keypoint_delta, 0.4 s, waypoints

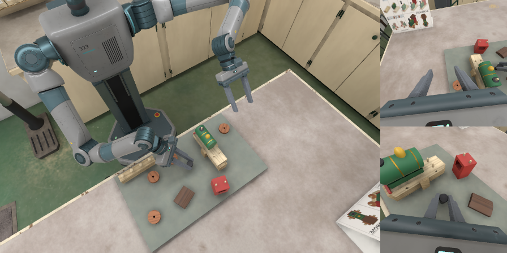R -29 948 308, 63 76 -15, -24 0 -97, 28. L 204 785 516, 37 75 -55, -83 0 -55, 71. Base. Camera 1008, -2 88 47, 100 3 0

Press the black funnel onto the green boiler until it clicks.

R500457502500499494506499512 B500500500
